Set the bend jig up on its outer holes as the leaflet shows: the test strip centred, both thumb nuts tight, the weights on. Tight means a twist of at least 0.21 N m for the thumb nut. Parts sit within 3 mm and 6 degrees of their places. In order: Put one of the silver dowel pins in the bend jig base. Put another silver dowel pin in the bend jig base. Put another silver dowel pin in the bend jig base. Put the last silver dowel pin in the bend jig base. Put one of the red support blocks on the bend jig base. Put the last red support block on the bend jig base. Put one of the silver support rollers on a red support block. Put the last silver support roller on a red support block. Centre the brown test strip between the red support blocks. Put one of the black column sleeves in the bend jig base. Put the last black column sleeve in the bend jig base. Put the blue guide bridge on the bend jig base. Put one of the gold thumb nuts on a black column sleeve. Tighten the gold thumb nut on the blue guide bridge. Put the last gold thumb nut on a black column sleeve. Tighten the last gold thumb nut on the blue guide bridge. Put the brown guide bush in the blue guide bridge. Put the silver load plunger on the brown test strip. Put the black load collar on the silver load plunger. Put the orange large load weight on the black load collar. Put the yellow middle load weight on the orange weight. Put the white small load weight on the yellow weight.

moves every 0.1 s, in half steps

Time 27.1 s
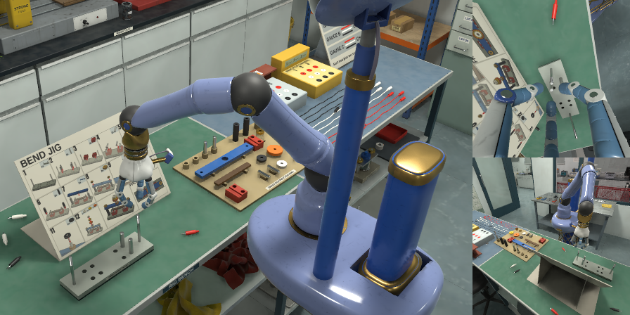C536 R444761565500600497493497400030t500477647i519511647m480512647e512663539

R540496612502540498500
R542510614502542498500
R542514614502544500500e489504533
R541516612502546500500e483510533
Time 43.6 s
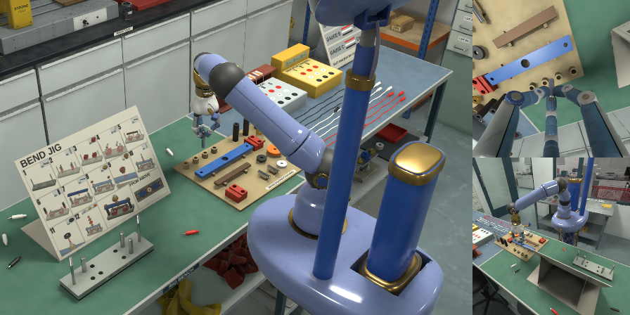C536 R481771659500600501400500508007t500489646i511506646m491505646e500681587

R444496379498476498500e492466410
R444496379498474500500e496470411
R445496381498474500500i487493493e502472416
R445494383498472498500e507476423
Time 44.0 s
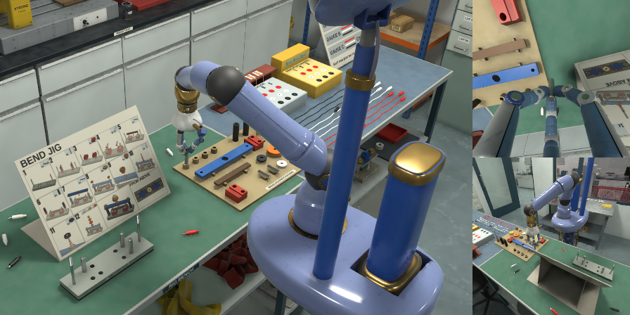C536 R470770637499600500400499491007t500489646i511506646m491505646e499674567

R445496383498470498500e510480426
R445496383500470500500e513484429
R445494381500470500500e514488433
R445494383498468498500e513492440
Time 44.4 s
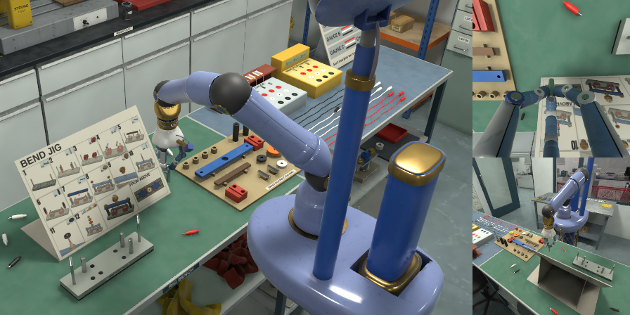C536 R457769608500600501406500466007t500489646i510506646m491505646e502670552

R445496383498468498500e510496444
R445496383498468500500e511498448
R445496381498468500500e509504451
R445494383500470500500e506508454
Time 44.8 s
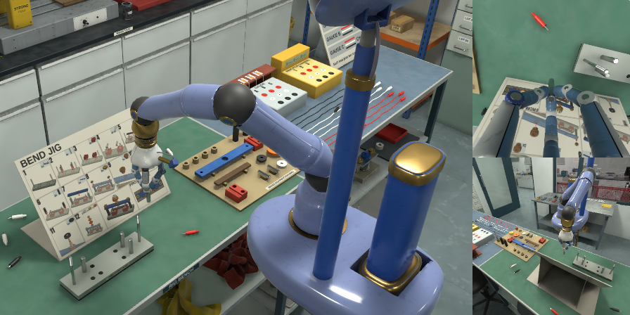C536 R446768586500600500415500447007t500489646i510506646m491505646e504670540

R443494384500470500500e504512456
R443496382498470500500e499518459
R445496383498472500500e496522462
R445496383498474502500e494526464
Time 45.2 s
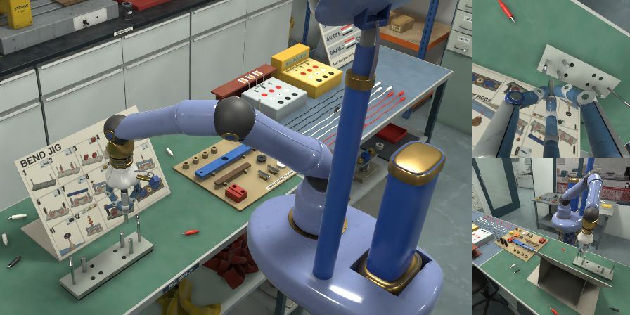C536 R433767557501600500430501428007t500489646i510506646m491505646e504674530

R445496383498474502500e491532467
R445498381498476500500e483540471
R445506385500478500500e478550474
R453534402500480502500e475556479
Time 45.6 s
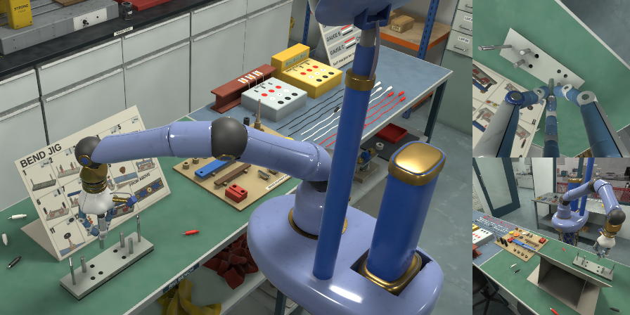C536 R421768532501600501444501417007t500489646i510506646m491505646e500683524

R463562426498484502500i488492493e474562483
R479566460498490502500
R491556486498494500500
R498532498
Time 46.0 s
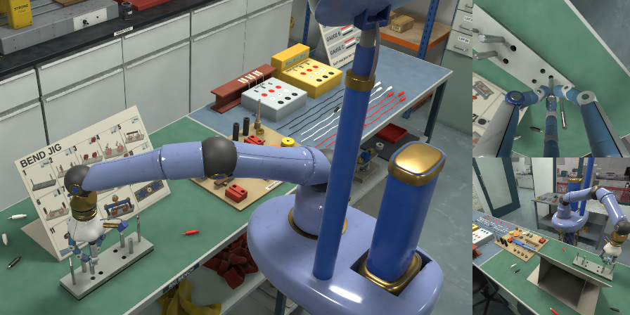C536 R418780524501600500449501414007t500489646i511506646m491505646e496694521

hold
Rt500509496i490493494m511493494
Rt500507497i492494496m509494495
Ri492494495
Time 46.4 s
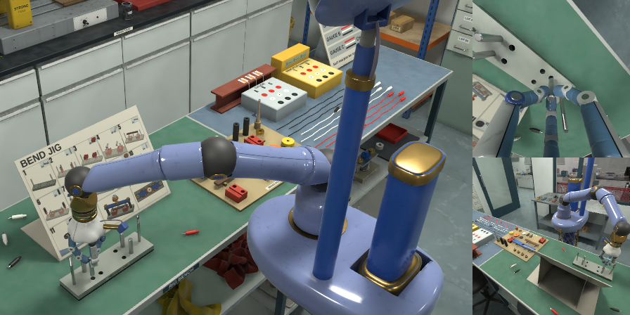C536 R417781524500600500450500414007t500488646i511506646m491505647e495695521

Rt500507496
Ri491495495
hold
hold
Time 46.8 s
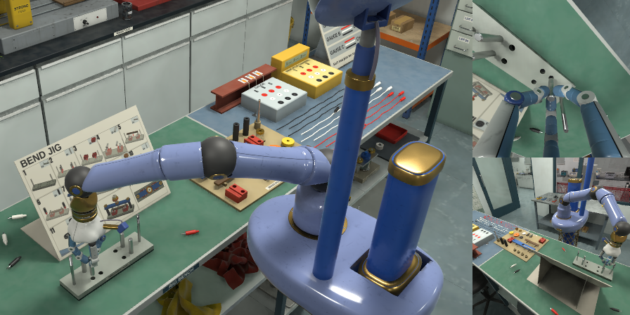C536 R417781524500600500449500414007t500488646i511506646m491505647e495695521

R502510502
R502520502498500500500
R500520502
R500516502
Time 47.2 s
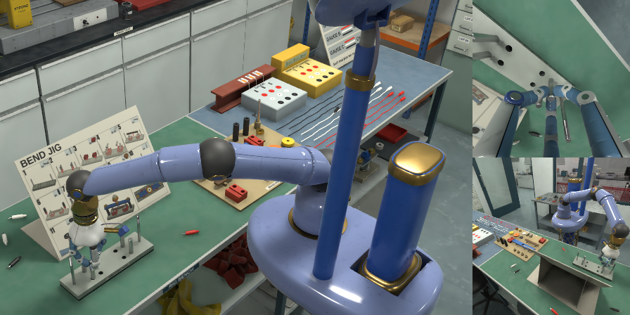C536 R417785525500600499449499414007t500488646i511506646m491505646e495696522

R500518500
R500520500
R500512500
R502504500
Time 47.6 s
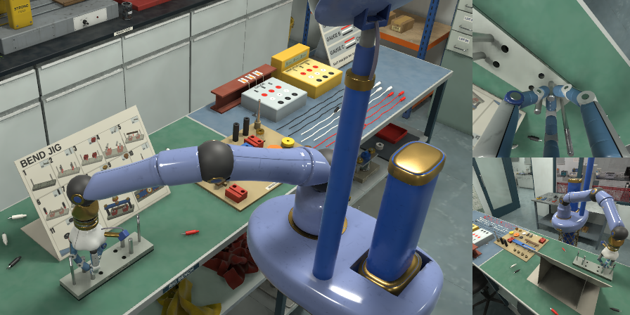C536 R417788525500600499449499414007t500488646i511506646m491505646e494697522

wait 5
Rt500504499i496497498m504497498
Rt500500501i499500500m501500500
Rt500499500i501501500m499501500
Rt500498499i501501500m499501500
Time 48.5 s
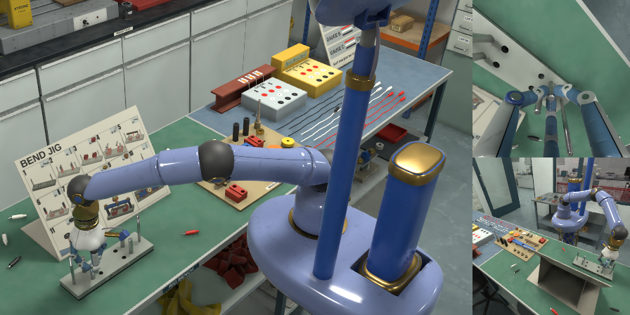C536 R418788524500600499449499414009t500487647i511506647m490506647e494697521

Rt500498499i502501499m498501499
Rt500497500i503501500m498501500
Rt500492500i507504500m491505500
Rt500487500i511507500m487507500
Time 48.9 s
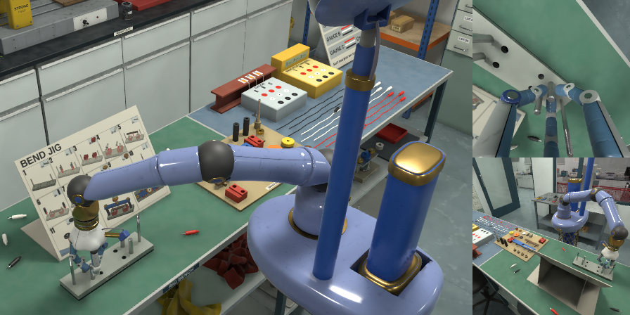C536 R418788524500600499449499414017t500483646i515508646m487508647e494697521

Rt500483500i515509500m484509500
Rt500482500i516510500m483510500
Rt500483500i516509500m484509500
Rt500489500
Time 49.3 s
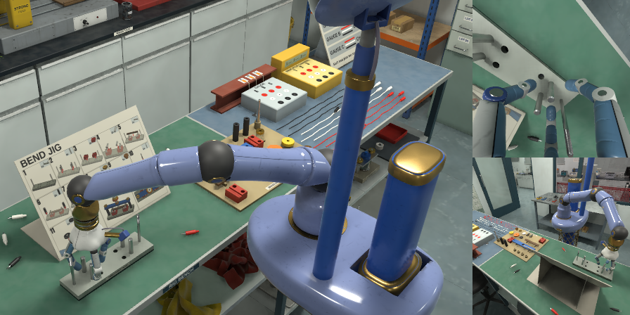C536 R418788524500600499449499414053t500465647i530517647m470517647e494697521

hold
hold
hold
hold
R500484500
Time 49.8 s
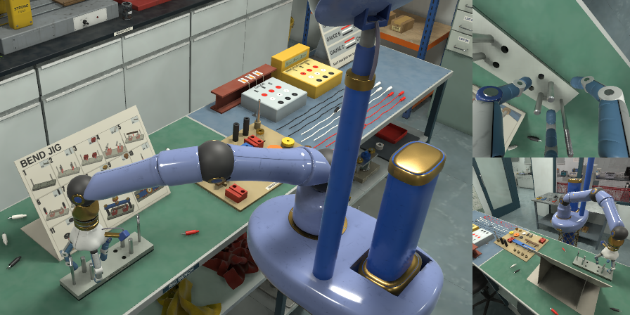C536 R418788524500600499449499414071t500456647i538522646m462522647e494697521

R500458500
R505426505500502500500e516464498
R513400513500506500500e525448501
R529398530500510500500
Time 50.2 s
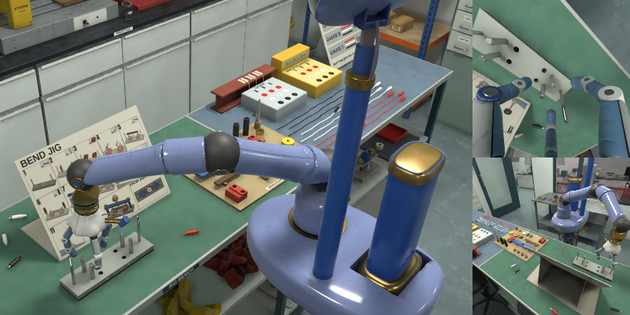C536 R419774526500600499448499415071t500456647i538522646m462522647e498690522

R552414556500514500500
R570444576500516498500
R584478590502516498500e550432513
R587504593502518498500e544444513
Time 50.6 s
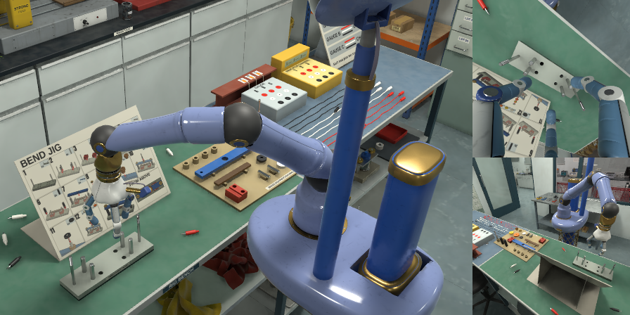C536 R432762540499600499439498421071t500456647i538522646m462522647e508673524

R589516593502520498500e537454518
R589520593502520498500e532460524
R589522595502520498500e527466527
R589522595502522498500e521470530
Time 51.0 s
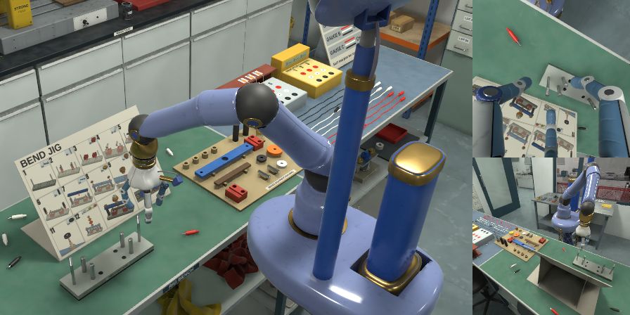C536 R449765557499600499430499429071t500456647i538522646m462522647e516663530

R589522593502522498500e516474533
R587522593502522498500e512478536
R587522593502522500500e508482537
R589522593502522500500e505486540
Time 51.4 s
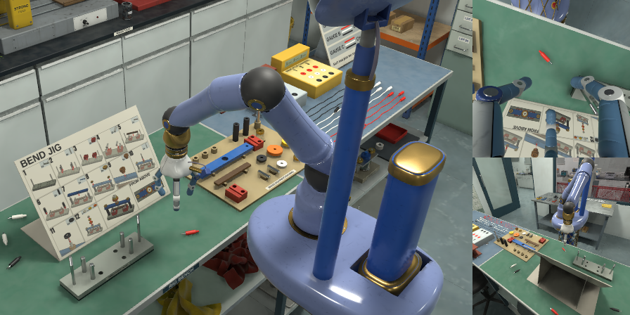C536 R467770577499600499419499441071t500456647i538522646m462522647e519658538

R589520593502522498500e500490545
R587520593502520498500e495494550
R587522593502518498500e491496553
R586522591502518500500e488500558
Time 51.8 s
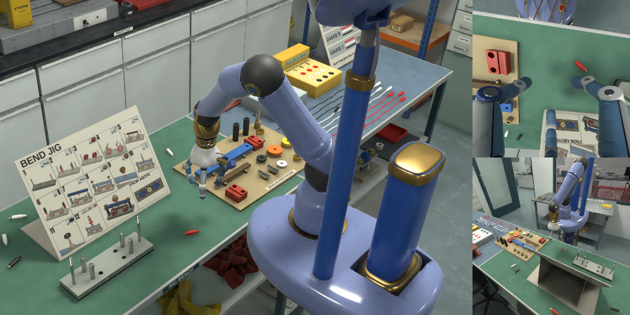C536 R486774597499600499411499454071t500456647i538522646m462522647e519656549

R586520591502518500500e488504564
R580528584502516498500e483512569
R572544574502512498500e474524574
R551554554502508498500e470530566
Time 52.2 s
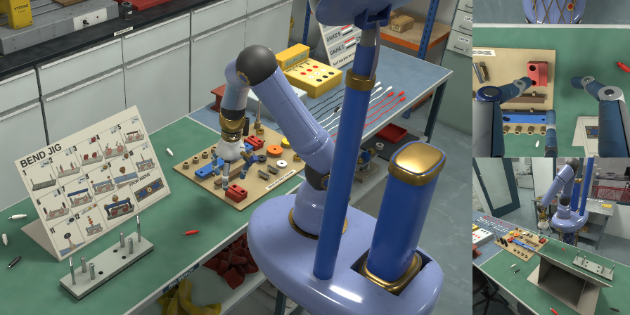C536 R505782618499600499406499466071t500456647i538522646m462522647e515658565

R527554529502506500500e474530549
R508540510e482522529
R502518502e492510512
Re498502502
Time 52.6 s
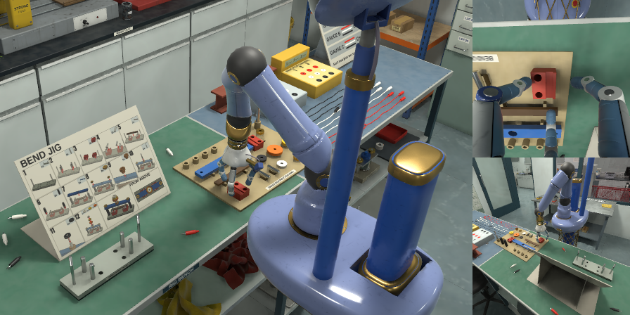C536 R509791622499600500405499469071t500456647i538522646m462522647e511663572

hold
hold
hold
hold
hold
